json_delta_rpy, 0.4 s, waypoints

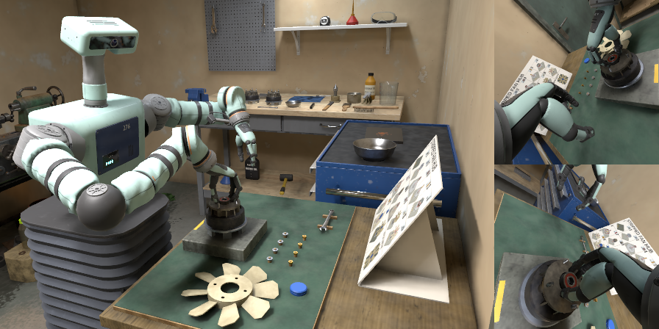R 434 3 143, 0 0 -100, 71 70 0, 28, tips 13 15 105, 21 55 106, 4 56 105. L 431 172 193, 0 0 -100, -82 58 0, 30, tips 13 -10 104, 12 -68 105, 5 -37 62. Base. Camera 885 -912 583, -37 87 -32, 93 37 -4

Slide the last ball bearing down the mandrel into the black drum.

{"right": {"position": {"x": 0.1, "y": 0.0, "z": -0.6}, "rotation": {"roll": -0.1, "pitch": 0.0, "yaw": 0.0}, "grip": 0.52, "thumb": {"thumb_x": 0.1, "thumb_y": -7.3, "thumb_z": -1.0}, "index": {"index_x": -0.3, "index_y": 13.4, "index_z": -1.1}, "middle": {"middle_x": 0.0, "middle_y": 10.2, "middle_z": 0.0}}, "left": {"position": {"x": 0.3, "y": 0.7, "z": -0.3}, "rotation": {"roll": 0.0, "pitch": 0.1, "yaw": 0.3}, "thumb": {"thumb_x": -0.7, "thumb_y": 0.3, "thumb_z": 0.0}, "index": {"index_x": 0.0, "index_y": -0.2, "index_z": 0.0}, "middle": {"middle_x": 0.0, "middle_y": 0.0, "middle_z": 0.1}}}
